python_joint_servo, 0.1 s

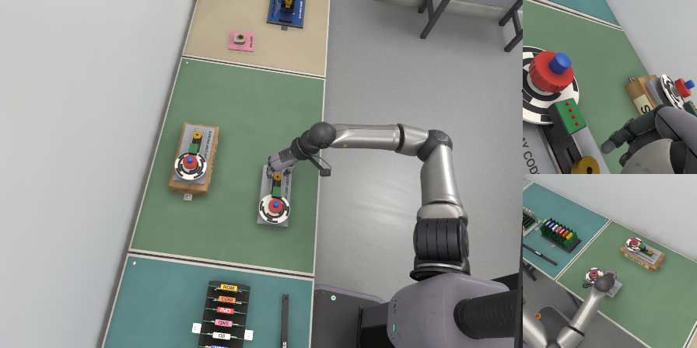R joints 143 104 34 111 87 55 166, 433 -347 905, 0 0 -100, 91 41 0, 19, tips 13 17 104, 13 61 106, 5 37 62, -9 34 55. Torso joints 765. Base. Camera 475 132 1894, 1 -43 -90, -98 -20 9
arm.servo_j([2.496, 1.810, 0.601, 1.935, 1.523, 0.954, 2.890])
arm.gripper.move(0.019)
arm.move_thumb(0.013, 0.017, 0.104)
arm.move_index(0.013, 0.061, 0.106)
arm.move_middle(0.005, 0.037, 0.062)
arm.move_ring(-0.009, 0.034, 0.055)
torso.move(0.765)
base.move(0.000, 0.000, 0.000)

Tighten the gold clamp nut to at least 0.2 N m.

arm.servo_j([2.487, 1.805, 0.567, 1.925, 1.516, 0.911, 2.881])
arm.gripper.move(0.020)
arm.move_index(0.013, 0.062, 0.106)
